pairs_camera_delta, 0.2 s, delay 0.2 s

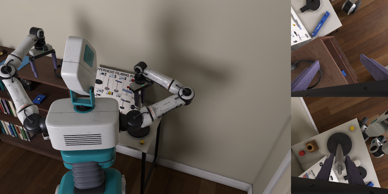R -39 38 1529, -4 79 62, -76 37 -53, 36. L -638 -166 1544, -4 79 62, -64 45 -62, 128. Base. Camera 1929, 4 -79 -61

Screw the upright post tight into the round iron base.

R: position x=+0 y=+0 z=+0 grip=-36 | L: position x=+0 y=+0 z=+0 rotation rx=+0.1 ry=+0.0 rz=+0.1 | base forward=+0 left=+0 turn_left=+0.0
